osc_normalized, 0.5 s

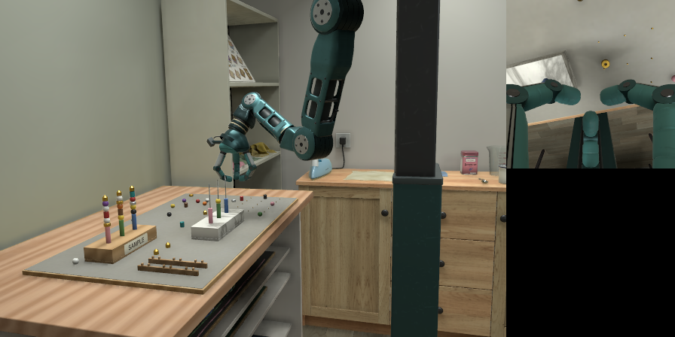R 410 -121 126, 0 0 -100, -69 -72 0, 25, tips 0 -21 137, 18 10 136, -18 10 136. Base. Camera -110 1277 405, 31 -94 -16, -95 -31 -3

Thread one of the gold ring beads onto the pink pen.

[-0.005, -0.158, -0.495, 0.005, -0.005, -0.064, 0.66, 0.000, 0.000, 0.000, 0.000, 0.000, 0.000, 0.000, 0.000, 0.000, 0.000, 0.000, 0.000]
